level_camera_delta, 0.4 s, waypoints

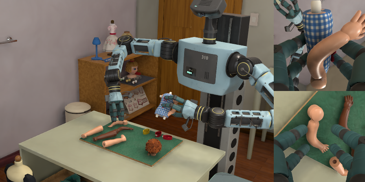R -82 693 1586, 13 90 -43, 25 -44 -86, 35, tips 19 -26 131, 19 26 131, -19 25 131, -19 -25 131. L 142 534 1388, -87 -6 49, -31 -71 -64, 29, tips 18 23 130, 19 -22 131, -19 -21 131, -19 26 130. Base. Camera 733, 1 32 95, 100 -2 0

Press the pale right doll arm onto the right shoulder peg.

R506493502523521502499t500500500i500501500m500501500r500499500 L500500500500500500486t499474489i503543472m503541474r503459478 B500500500
